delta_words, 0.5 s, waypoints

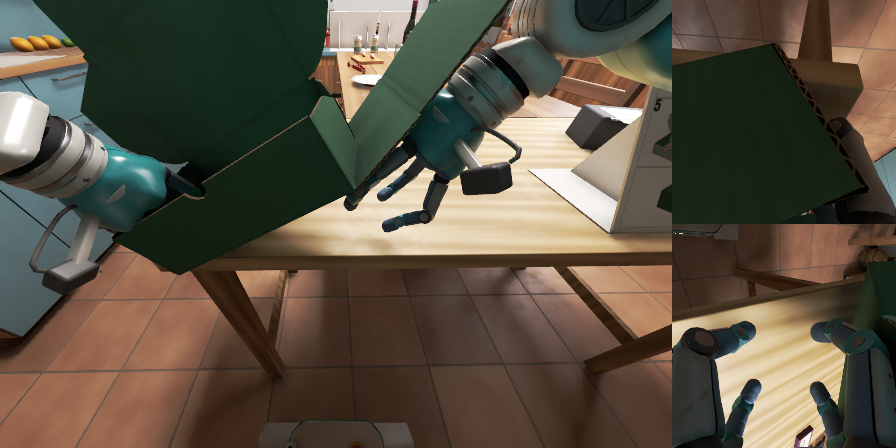R 43 164 225, -59 81 6, -55 -45 71, 71, tips 0 -40 123, 38 0 124, 0 44 124, -40 0 123. L -201 208 227, 14 89 44, -64 42 -64, 9, tips 0 14 122, 13 0 121, 0 -8 121, -18 0 125. Base. Head 0 43. Camera 1013, 0 68 73, 100 0 0

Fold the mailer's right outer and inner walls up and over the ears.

R left 13 up 1 near 2 ccw 1 tipright 7 open 2t500500500i506500499m500502499r499500500 L right 6 down 5 near 2 cw 1 tipleft 7 close 9t500478485i470500479m500528477r537500473 B500500499 E500500
